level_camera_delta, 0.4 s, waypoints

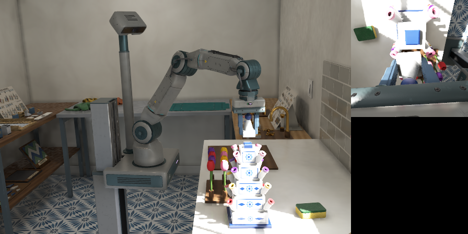R 252 367 1301, 0 100 0, -100 0 0, 43. Base. Camera 1608, -1 23 97, 100 4 0

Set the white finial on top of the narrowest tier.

R490508455500507500490
